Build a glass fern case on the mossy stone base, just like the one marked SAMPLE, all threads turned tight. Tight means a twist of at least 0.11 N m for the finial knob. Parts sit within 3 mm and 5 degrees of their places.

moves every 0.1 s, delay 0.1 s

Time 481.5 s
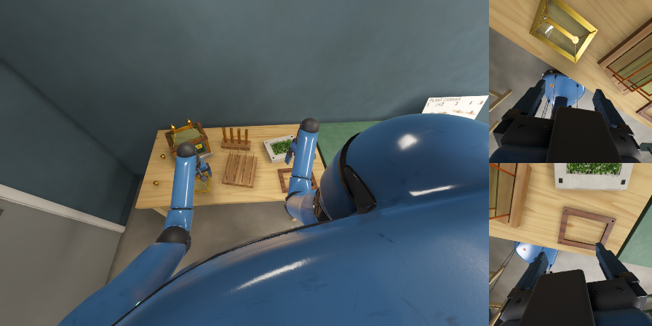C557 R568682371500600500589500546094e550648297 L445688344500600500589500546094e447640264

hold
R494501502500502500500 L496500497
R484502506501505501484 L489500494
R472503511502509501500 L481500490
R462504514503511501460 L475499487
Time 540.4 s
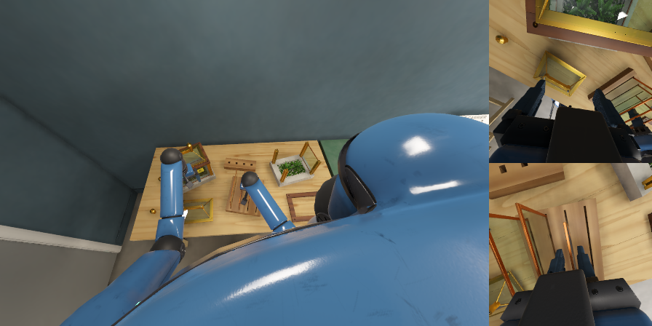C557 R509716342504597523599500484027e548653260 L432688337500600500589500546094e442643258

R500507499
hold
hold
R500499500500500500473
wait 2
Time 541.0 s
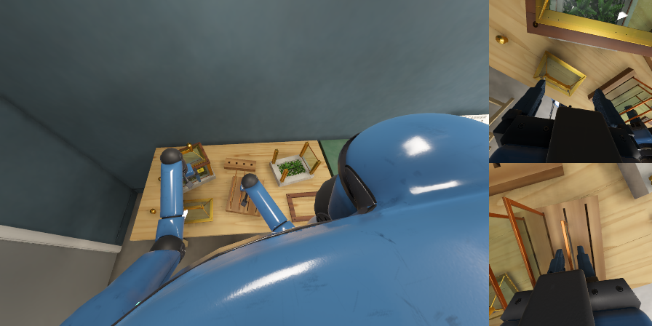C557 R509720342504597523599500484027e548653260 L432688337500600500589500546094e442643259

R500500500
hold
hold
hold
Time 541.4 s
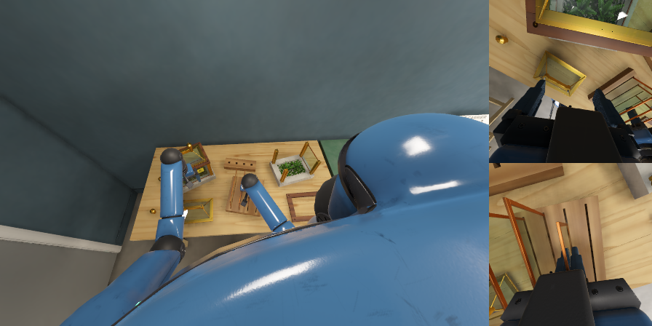C557 R509720342504597523599500485007e547653260 L432688337500600500589500546094e442643259

hold
R500488500
R500475500
R500465500
R500460500
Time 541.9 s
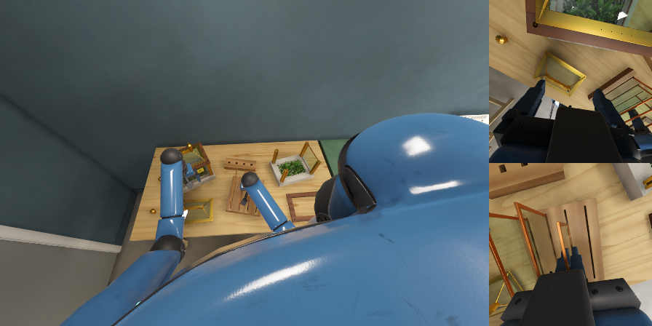C557 R509714342503597524599500484007e548653259 L432688337500600500589500546094e442643258

R502456501500499500500
R504454504
R511459510500497500500
R519466517500494499500
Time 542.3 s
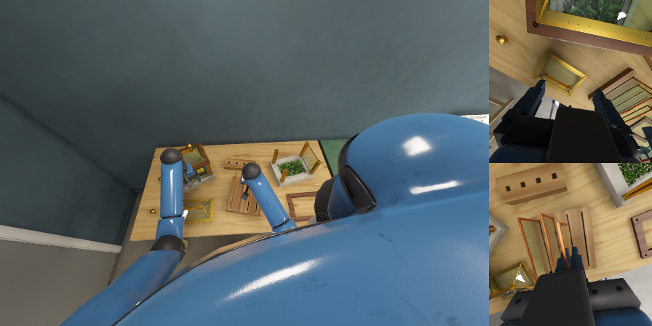C557 R509698342503597524599501486007e547653260 L432688337500600500589500546094e442643259

R526473523500492499500
R531477528500491500500
R534479530500491500500
R535479530500491499500
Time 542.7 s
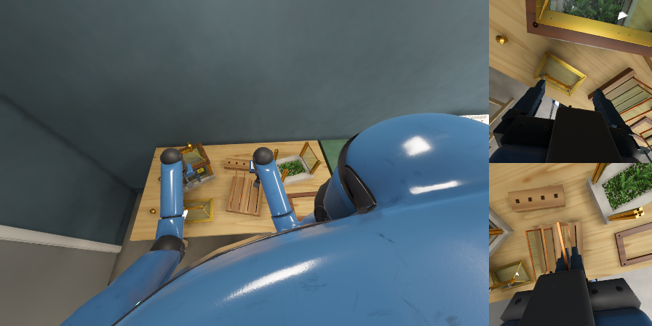C557 R520683352500597524600501497007e543653266 L432688337500600500589500546094e442643259

R535479530501491499500
R535479530501491500500
R535479530502490499500
R534479530503490499500
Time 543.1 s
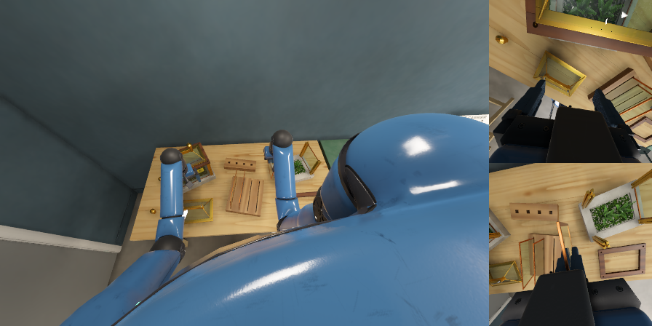C557 R536674365496597524599501512007e542652280 L432688337500600500589500546094e442643258

R532482528503491499500
R528486524501493499500
R520493516498495500500
R511499508497497500500
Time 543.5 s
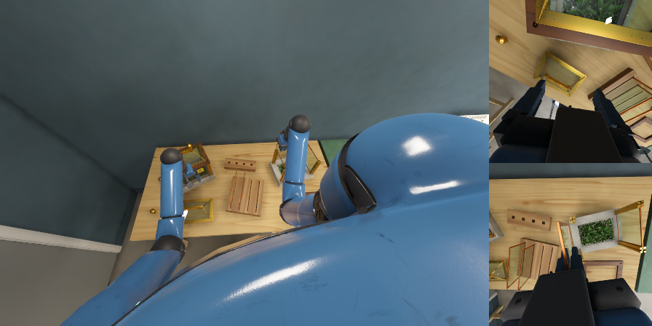C557 R550666378494596526597499525007e546649293 L432688337500600500589500546094e442643258

R504502503
hold
hold
hold
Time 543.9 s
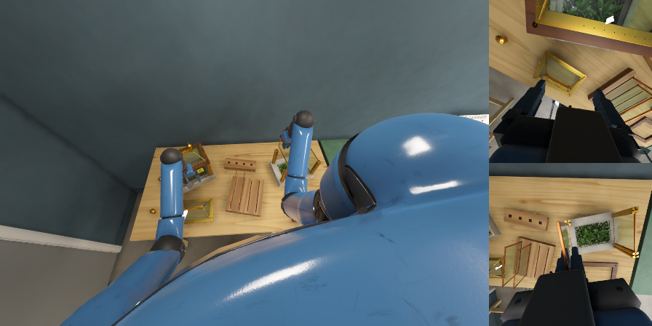C557 R553667380493597523596500528007e547648297 L432688336500600500589500546094e442643258

hold
hold
R500510500
R499521499499500500500
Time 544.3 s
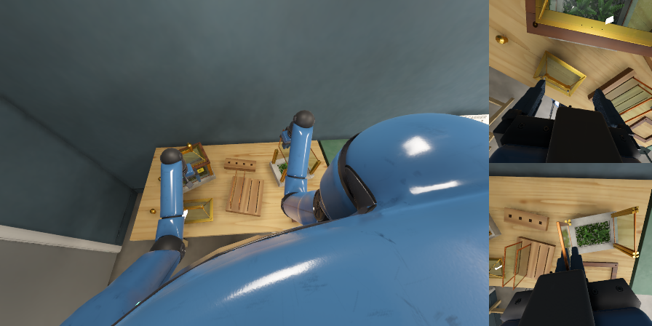C557 R553667380493597524596500528007e547648297 L432688337500600500589500546094e442643258

R499522499
R500519499
R500515500
R500513500
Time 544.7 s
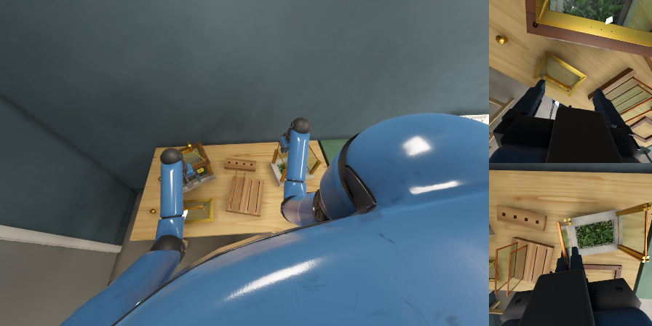C557 R553676380493597522596500528007e547649294 L432688337500600500589500546094e442643258

R500519499
R500526499
R500531499
R500533500
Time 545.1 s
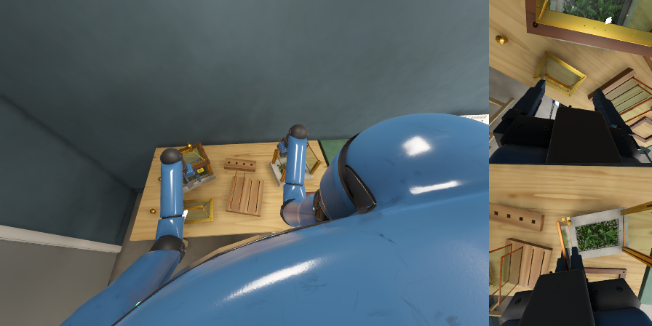C557 R553685380493597522596500528007e546650291 L432688337500600500589500546094e442643258

R500535499
R500534499
R500532499
R500530500
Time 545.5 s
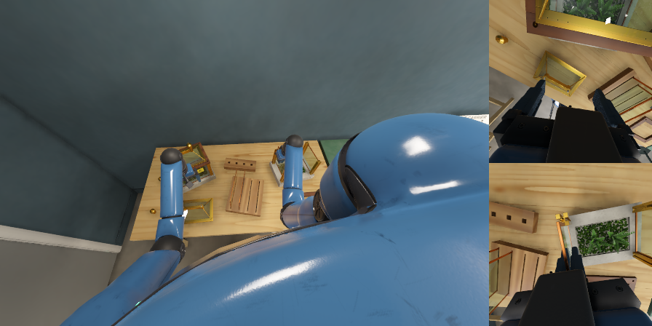C557 R553702380493597522596500528007e546651288 L432688337500600500589500546094e442643258

R499524499
R499516499
R500507499
hold
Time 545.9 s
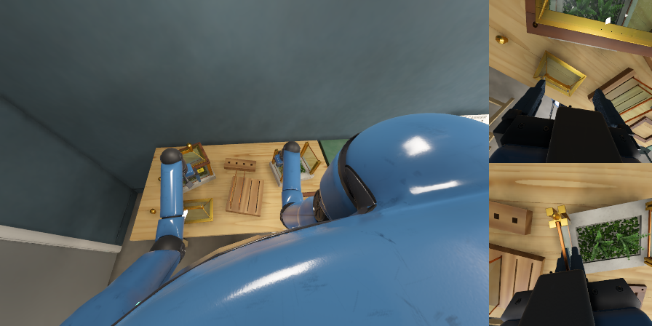C557 R552712380493597523596500528007e546651287 L432688337500600500589500546094e442643258

hold
R500501500
R500501500500500500520
hold
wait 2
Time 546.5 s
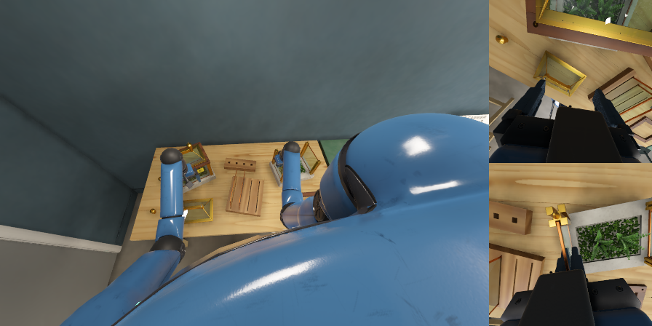C557 R552712380493597523596500528007e546651288 L432688337500600500589500546094e442643259

hold
hold
hold
hold
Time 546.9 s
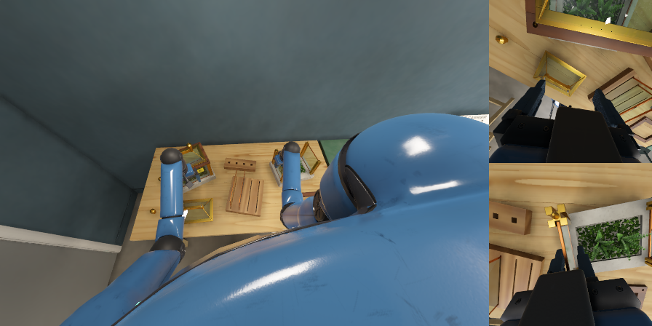C557 R552712380493597523596500528027e546651287 L432688337500600500589500546094e442643258

hold
R500488500
R500474500
R500463500
R500456500
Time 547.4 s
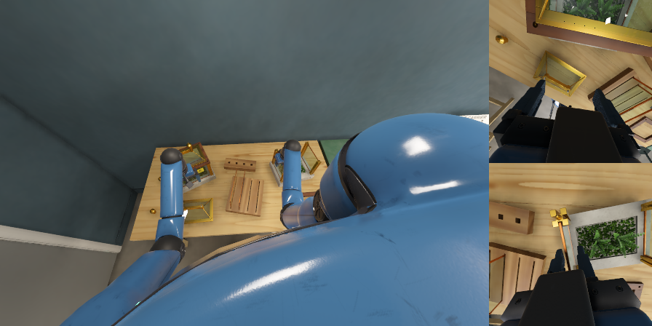C557 R552708380493597523596500528027e546651287 L432688337500600500589500546094e442643258

R496459497500501501500
R490469493500503501500
R482482487501505500500
R474493481501506500500
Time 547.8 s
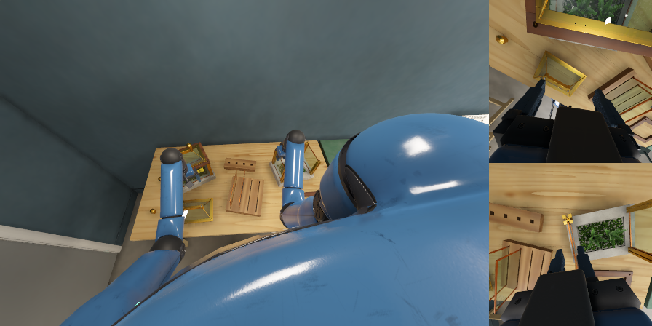C557 R551691379493597523596501526027e545651287 L432688337500600500589500546094e442643259

R467501476502507501500
R463505473502508501500
R461507471502508500500
R461508471503508500500
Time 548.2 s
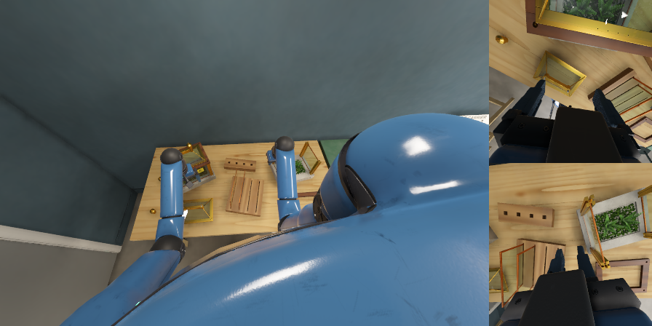C557 R539689370495596526599500517027e543653275 L432688337500600500589500546094e442643258

R461509471503508501500
R461509471502508501500
R461508471502508500500
R461508472502509500500
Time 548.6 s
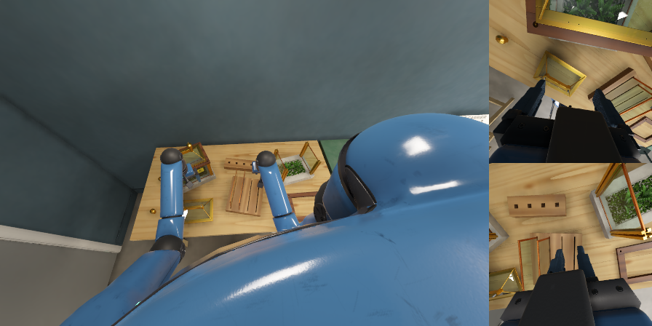C557 R519693356499595531600500502027e544653263 L432688337500600500589500546094e442643259

R461508472502509501500
R463507473502508501500
R470506478502506500500
R478505484501504500500
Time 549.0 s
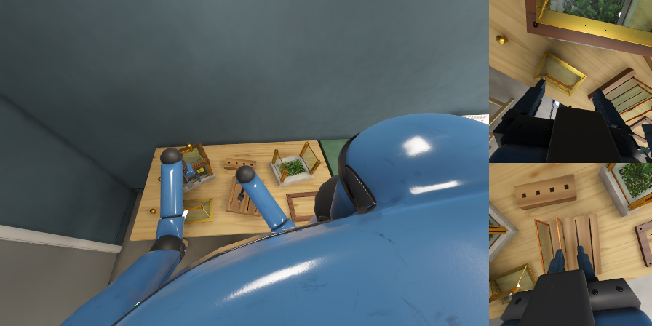C557 R502696343504594534599500489027e548653260 L432688337500600500589500546094e442643259

R488503491
R496501497500501501500
R500500500
hold
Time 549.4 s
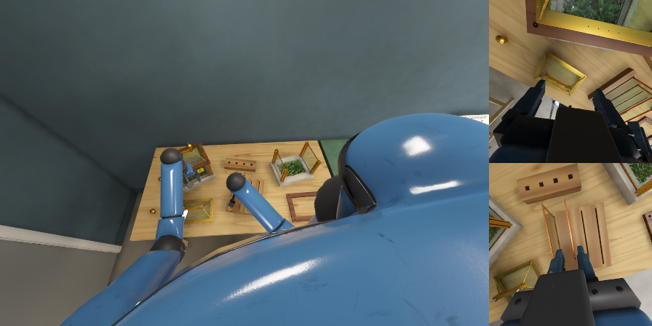C557 R496697338505593535599500485027e549653262 L432688337500600500589500546094e442643259

R501501500
R501509500
R500519499
R500528499500499500500
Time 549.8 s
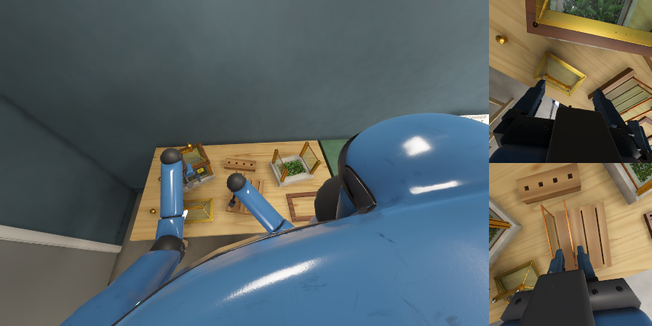C557 R496699339505593535599500484027e549653261 L432688337500600500589500546094e442643259

R500532500
R501531500
R500527500500500500500
R500521499
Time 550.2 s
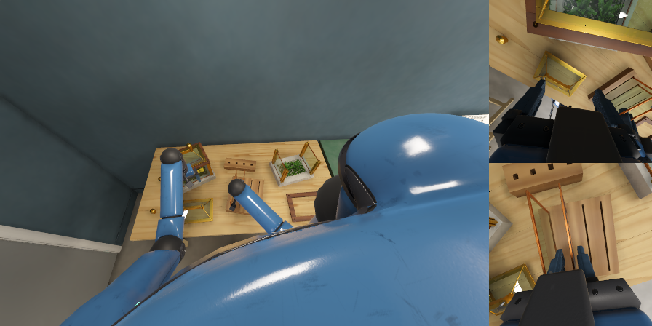C557 R496711338505593535599500485027e549653261 L432688337500600500589500546094e442643259

R500514499
R500507500
R500502500
hold
